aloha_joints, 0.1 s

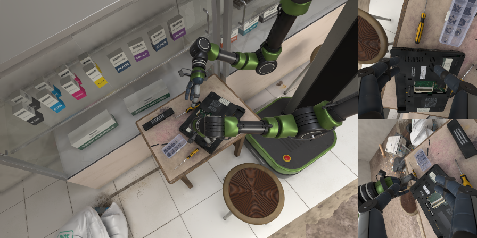R joints 27 3 122 74 -89 100, 551 -256 856, 60 33 -73, -21 -82 -54, 72, tips 0 -46 146, 12 44 147, -12 43 147. L joints -29 29 77 29 -74 136, 594 -130 725, 3 -4 -100, 28 -96 5, 68, tips 0 43 143, 12 -42 144, -12 -43 145. Torso joints 451. Camera 734 207 1608, -10 -48 -87, -84 51 -18
[-0.513, 0.514, 1.343, 0.501, -1.294, 2.366, 0.54, 0.000, 0.043, 0.143, 0.012, -0.042, 0.144, -0.012, -0.043, 0.145, 0.475, 0.048, 2.121, 1.293, -1.546, 1.739, 0.57, 0.000, -0.046, 0.146, 0.012, 0.044, 0.147, -0.012, 0.043, 0.147, 0.451]

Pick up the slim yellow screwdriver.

[-0.462, 0.657, 1.095, 0.558, -1.295, 2.210, 0.37, 0.000, 0.031, 0.130, 0.012, -0.030, 0.131, -0.012, -0.031, 0.131, 0.425, -0.006, 2.200, 1.395, -1.372, 1.763, 0.41, 0.000, -0.035, 0.146, 0.012, 0.032, 0.147, -0.012, 0.032, 0.147, 0.451]
